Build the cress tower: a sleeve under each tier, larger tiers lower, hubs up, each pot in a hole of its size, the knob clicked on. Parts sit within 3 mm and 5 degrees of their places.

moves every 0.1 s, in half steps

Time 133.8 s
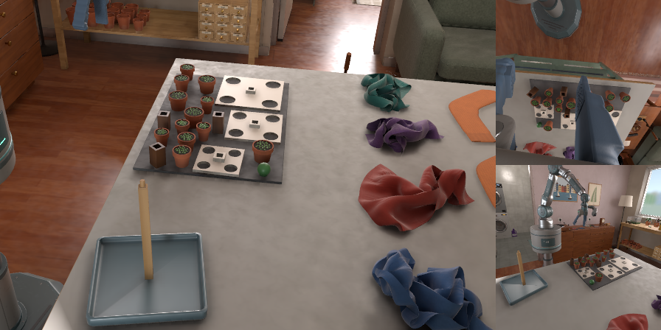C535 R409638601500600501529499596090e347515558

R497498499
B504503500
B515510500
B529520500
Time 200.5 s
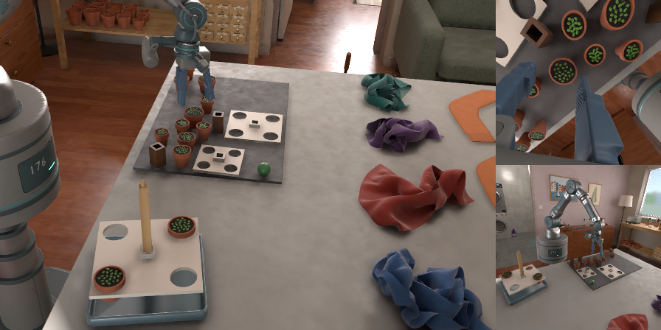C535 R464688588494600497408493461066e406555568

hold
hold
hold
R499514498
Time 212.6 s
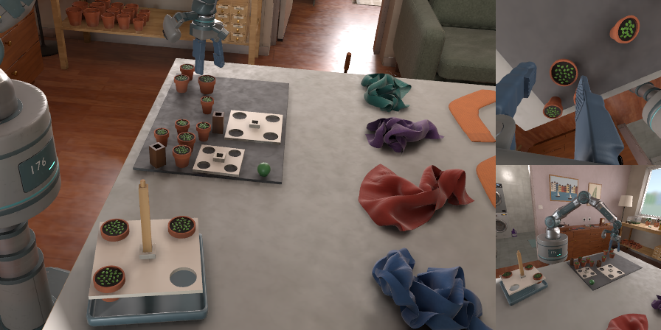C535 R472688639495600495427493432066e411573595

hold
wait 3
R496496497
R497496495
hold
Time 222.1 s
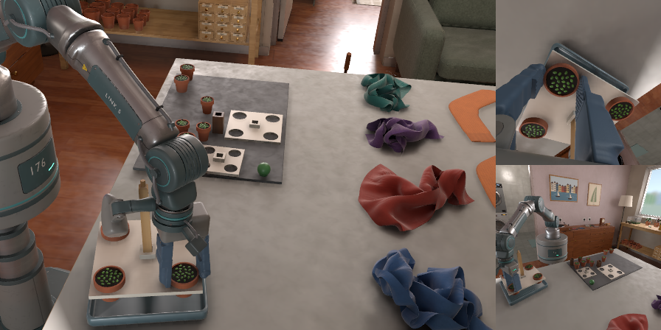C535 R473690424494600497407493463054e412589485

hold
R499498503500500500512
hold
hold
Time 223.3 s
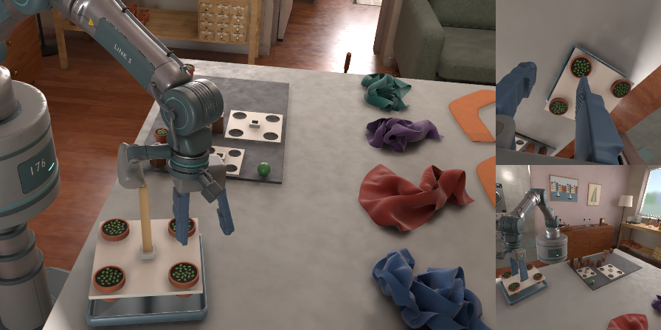C535 R481669434497599489406494468066e411577494

R529456608487508495500
R518472615486508493500
R513484618484508494500
R509492619484508494500
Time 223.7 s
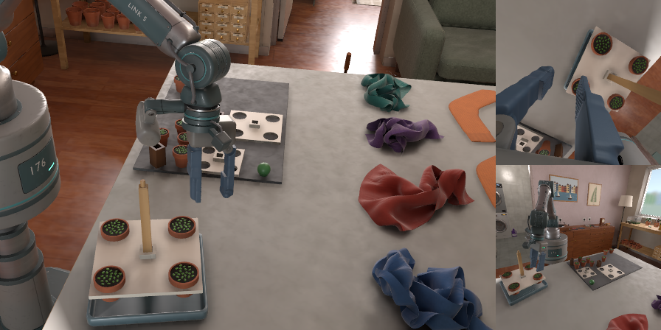C535 R485665454500598480404495473041e409564510

R508500620484508494500
R505504619484508494500
R503508620484508494500
R501512619483508497500
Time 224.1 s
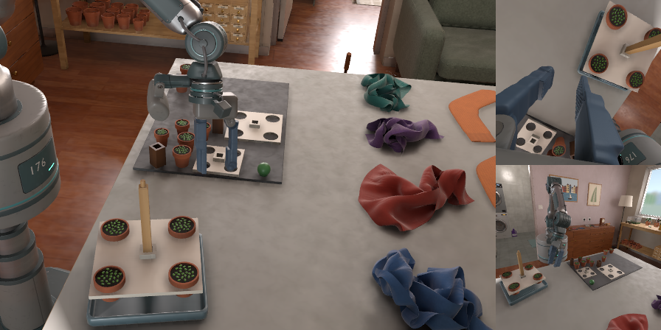C535 R486666480503595468402496480041e407556525

R500516617483510497500
R500518617482510495500
R497518616482510495500
R495518617483510497500
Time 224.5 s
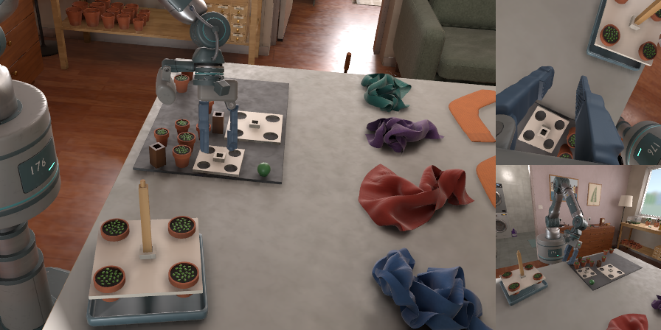C535 R486670504503589455401497488041e408555539

R495520617483510497500
R496522614483510497500
R496522614483508497500
R496520614484508499500
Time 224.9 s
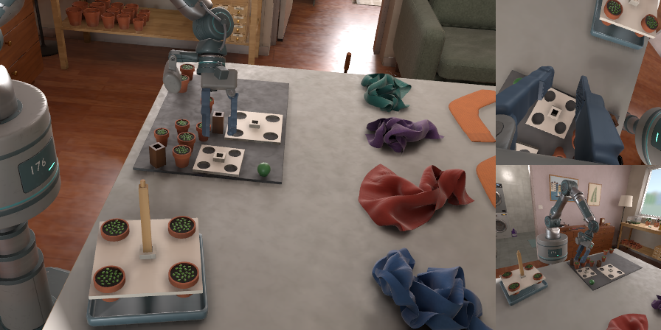C535 R485675527501583445400498495041e413558553

R496520614484510499500
R496522614484510499500
R496524614484508499500
R496522614484508499500
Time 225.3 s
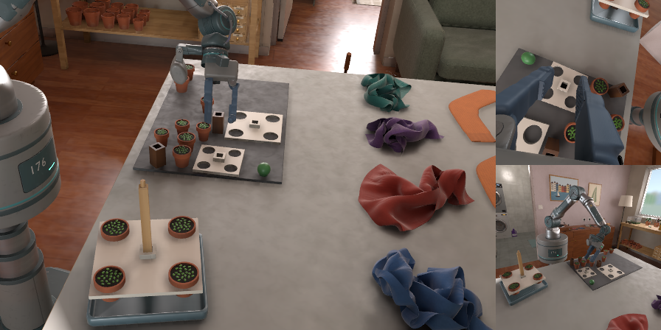C535 R485680551498576435400499501041e418566569

R495522613486508498500
R495522613486508498500
R495524613487508500500
R496524599489506501500
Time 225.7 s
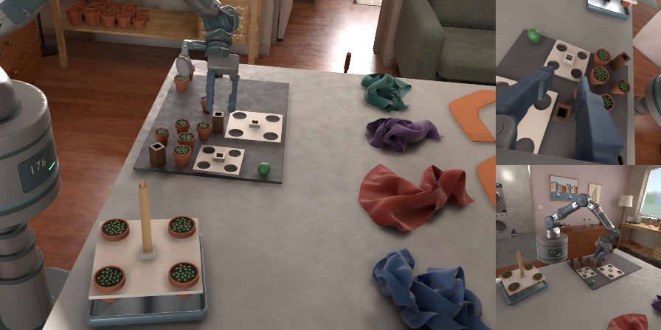C535 R484685574495569428400500507041e421579585

R498522576491504500500
R499514545495504498500
R499506521
hold
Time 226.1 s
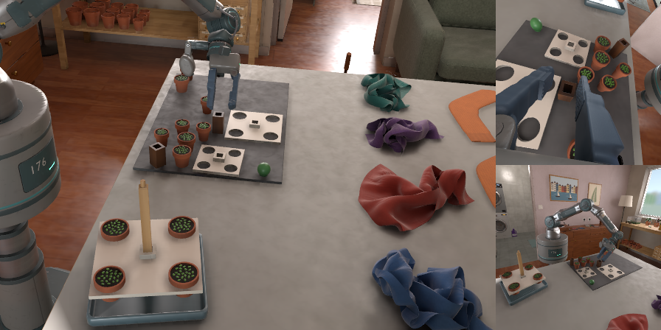C535 R484688583493567426400500510041e423587593

hold
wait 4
R497496495
hold
hold
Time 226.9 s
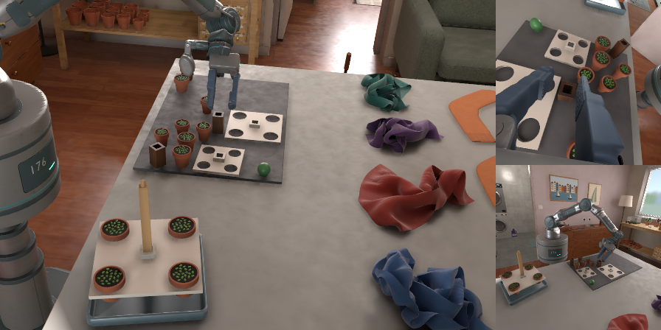C535 R484688582493567426400500509041e423587592

hold
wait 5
R496514497
R495532498
R495544498
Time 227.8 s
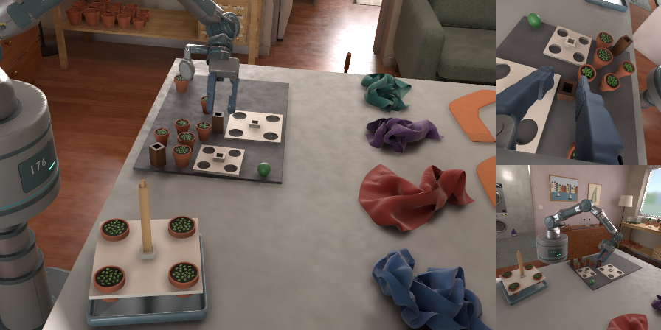C535 R484692582493567426400500510041e424589593

R496540497500498500500
R496530497
R497518499
R499508498
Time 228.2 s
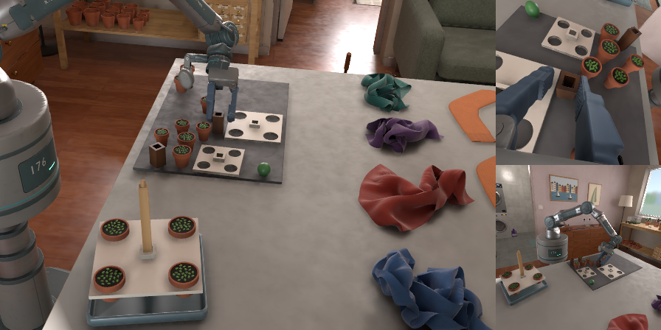C535 R484698582494567426400500509041e425593594

R501502497
hold
hold
hold
R497496499500500500476
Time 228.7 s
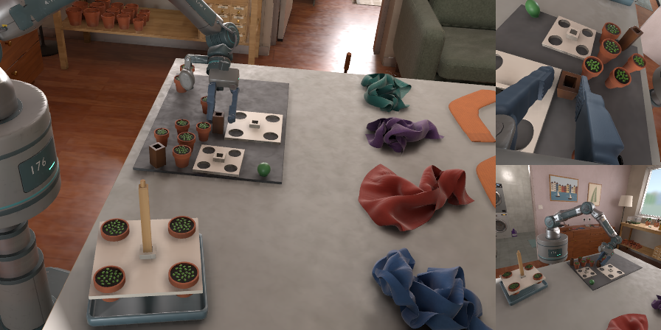C535 R484698582494567426400500509041e426593594

hold
hold
hold
hold
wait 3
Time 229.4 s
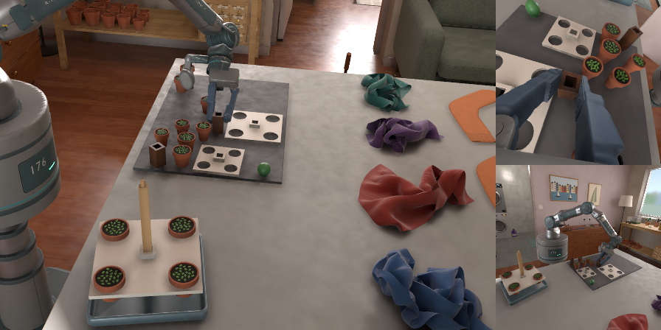C535 R484698582494567426400500509028e426593594

R506478495
R516460488
R526440466
R527434441500498500500
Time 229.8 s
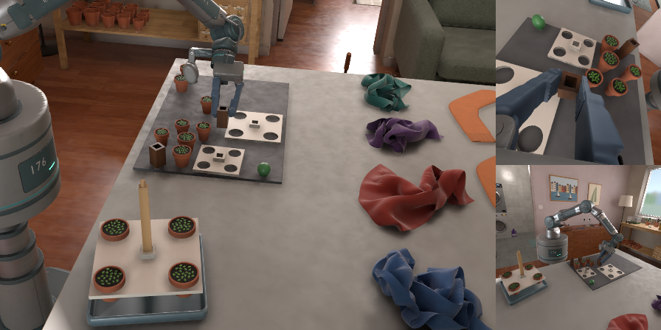C535 R488690578494567426400500509028e426591591

R521430417500496500500
R507434406500496500500
R495438401500496500500
R488440399500496500500
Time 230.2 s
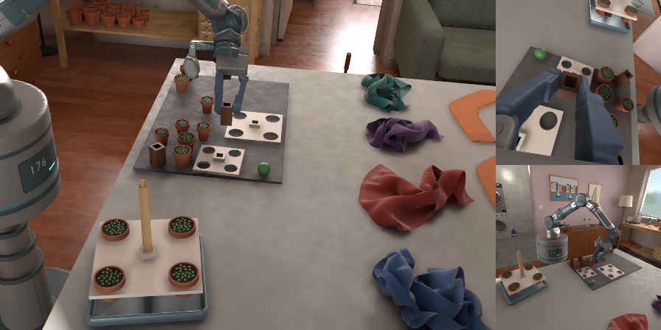C535 R490679562496567426400500506028e423578580

R483444398498496501500
R480446397498496501500
R477450398
R474450397500496500500
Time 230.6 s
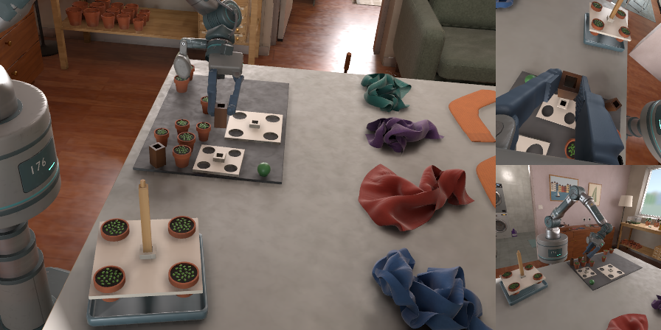C535 R487668539498567426400500503028e418566568

R474452397
R471452396499496498500
R470454397499496498500
R470456397500496500500
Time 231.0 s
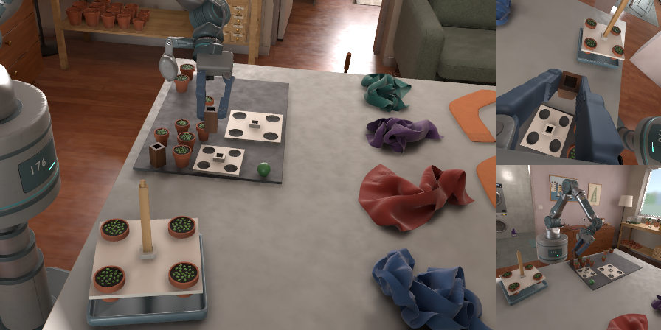C535 R482660521500567426400501500028e410556557

R470456397498496501500
R470456397498496501500
R467456396500496500500
R467456396500496500500
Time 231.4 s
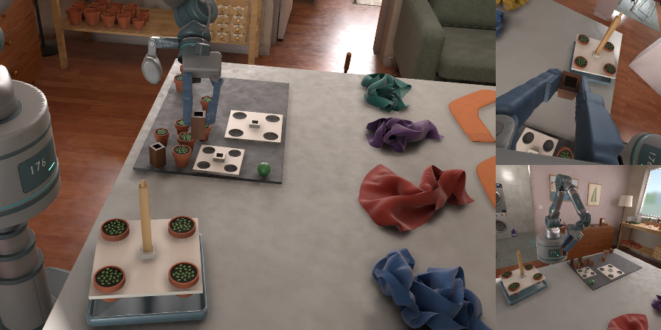C535 R476651497503567426400500496028e401549547

R467458396500496500500
R467460396498496501500
R467460396497496499500
R468460398499496498500
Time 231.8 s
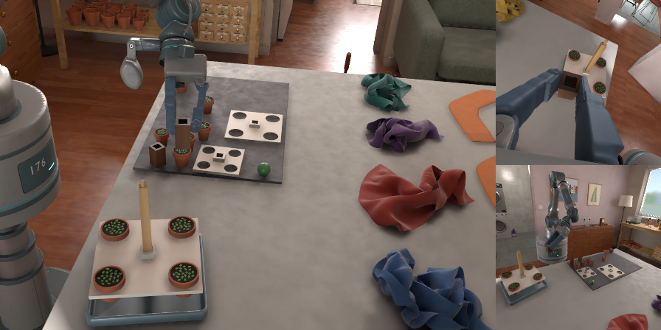C535 R470644476505567426400500493028e393544539

R468460398500496500500
R467462396500496500500
R469464395
R469466395498496501500
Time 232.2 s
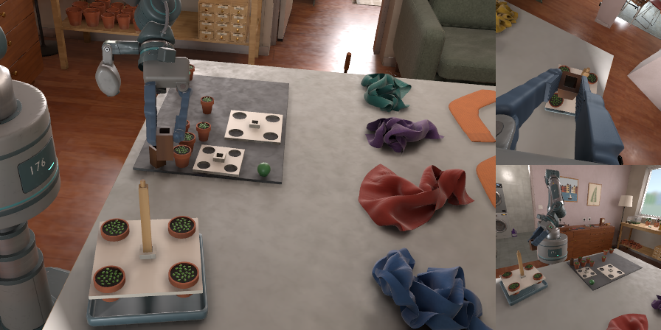C535 R464637455507567426400500491028e386542532

R470470397
R469474402499496498500
R474484417499498498500
R482492438
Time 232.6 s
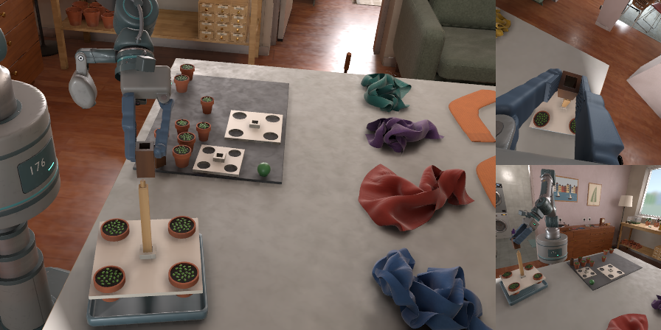C535 R459633438509567427401500488028e382542526

R492498468
hold
hold
hold
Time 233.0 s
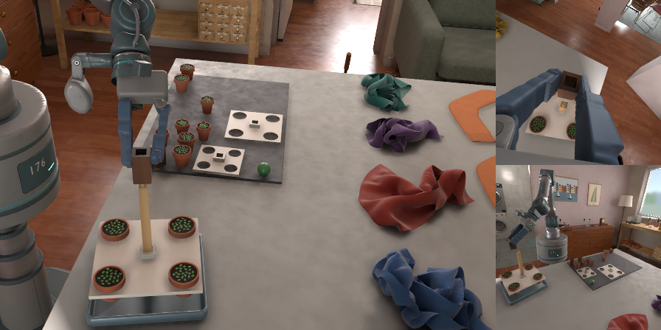C535 R458633433508567426401500489028e382542524

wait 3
R500498504
R501498506
hold
hold
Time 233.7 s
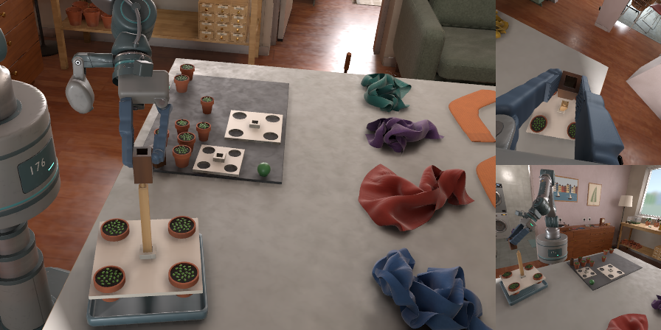C535 R459633434509567426401500489028e383542524

hold
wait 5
R496502511
R494508520
R493512528
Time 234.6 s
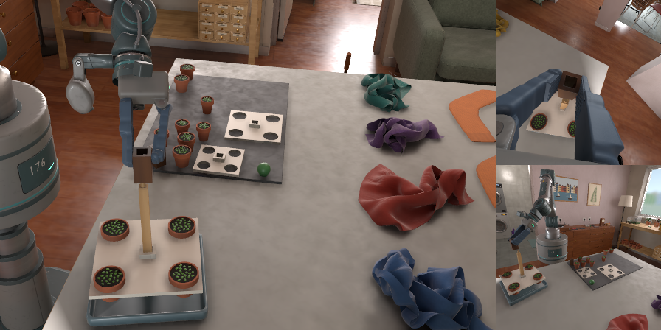C535 R458634435509567426401500489028e382542525

R494514529
R494522520
R496526511
R497526504
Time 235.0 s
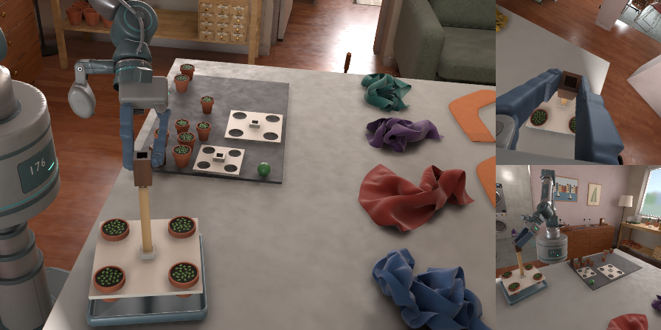C535 R457639439508567426401500489028e383542525

R499522503
R499520503
R498516501500498500500
R499512503502498499500
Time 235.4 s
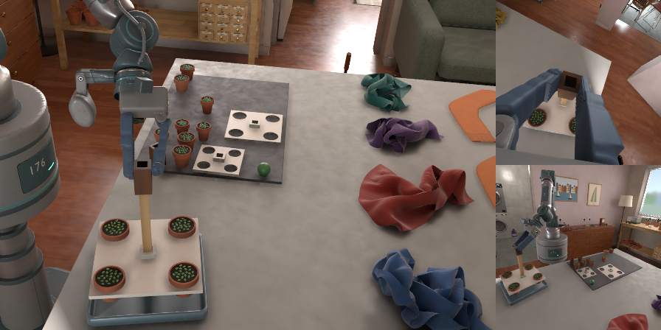C535 R457643439508567426401500488028e385543524

hold
hold
hold
R499518503
R499544503
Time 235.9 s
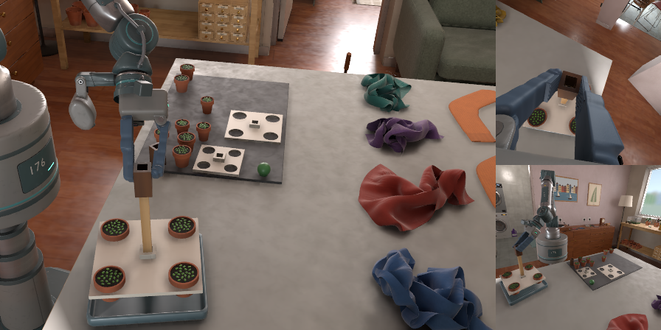C535 R457646439509567426401500488028e386544524

R499576503
R500596504
R500608504
R500606504
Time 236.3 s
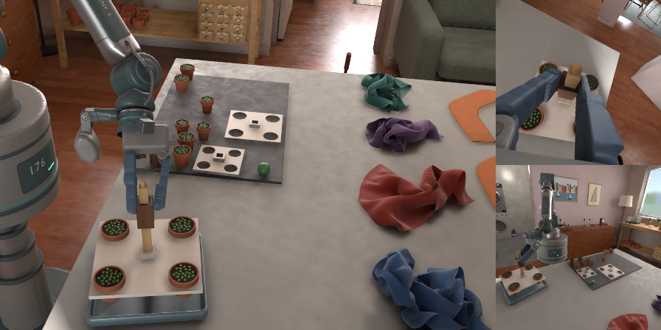C535 R457663439509567426401500488028e395550519

R500586504
R500564504
R500540504
R500524504
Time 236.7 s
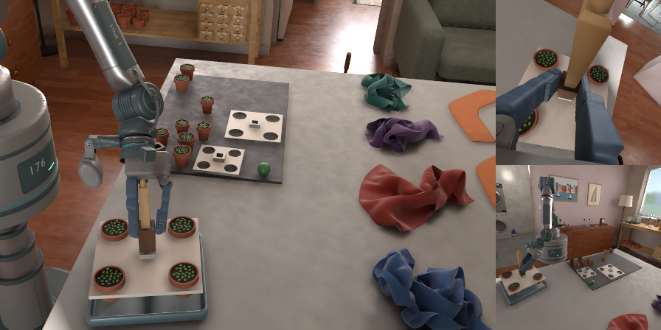C535 R457678439509567426401500489028e403557514

R500510504
hold
hold
R500498504500498500512
hold
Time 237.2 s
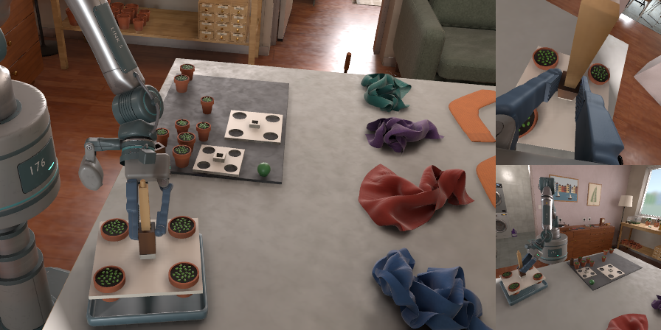C535 R457679439509567426401500488028e404558514

hold
R499498503503500501500
R500494504
R496480520500500500500
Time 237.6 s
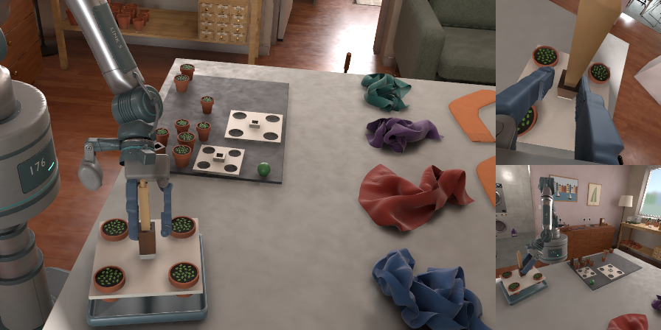C535 R457679439509567427401500488040e404558514

R491460537
R489434556
R494422567500502500500
R510444583500504500500
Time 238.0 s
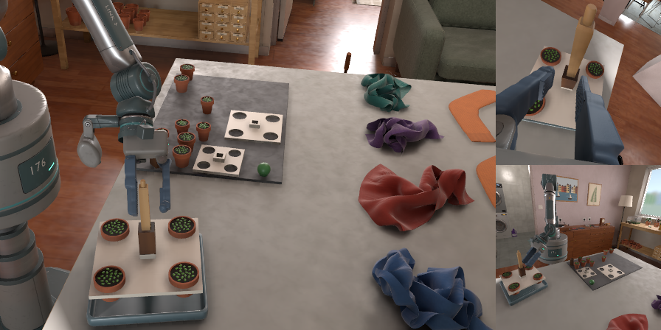C535 R456669449509567426401500488040e398551522

R531478600
R543504610500504500500
R545512611500506500500
R543514610500506500500
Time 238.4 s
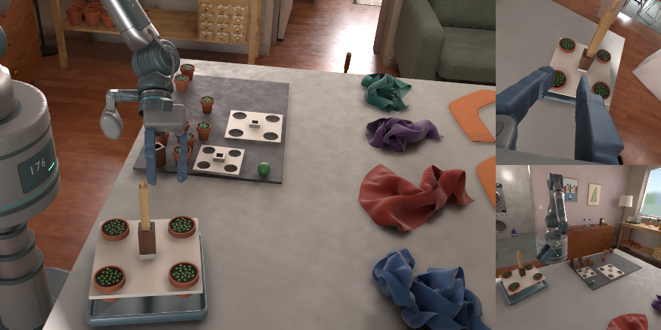C535 R463668469507567426400501491040e401550532

R542516608500506500500
R542518608
R543518610500504500500
R543518610501504502500
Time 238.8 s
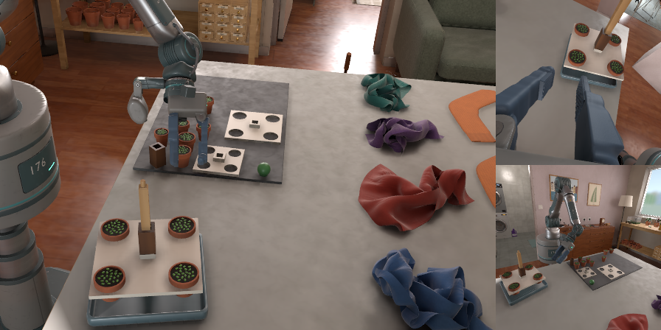C535 R471671489505567426400500494040e409555543

R544518608500506500500
R543518606502506499500
R541518607502506499500
R542518608
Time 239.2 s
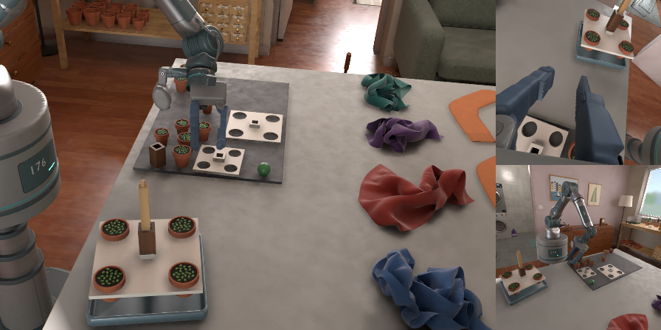C535 R481675513501567426400500499040e416562555

R542520608500504500500
R543520606500504500500
R542520604500506500500
R542518604
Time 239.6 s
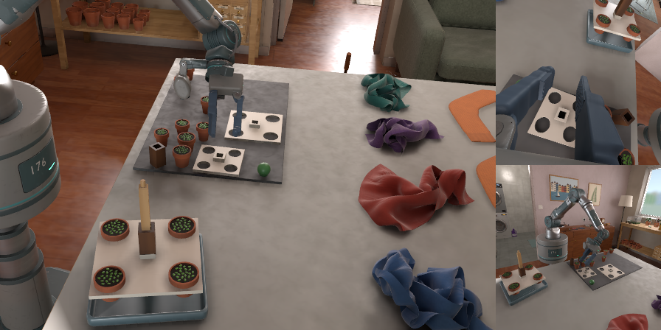C535 R489680535498567425400500503040e423572567

R541520607502504499500
R541520607501504497500
R543522606499506498500
R542522604
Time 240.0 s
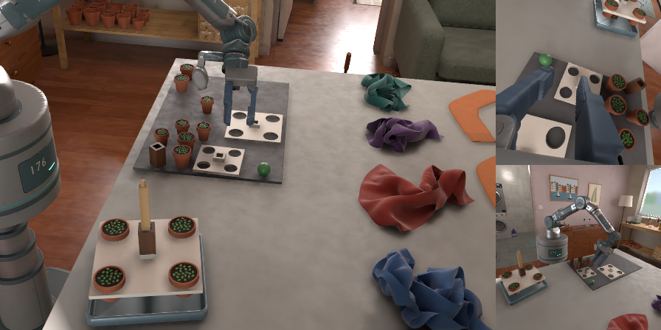C535 R498684557495567426400500506040e429585579

R542522604500504500500
R541522602502504499500
R540524599
R531522580499502498500
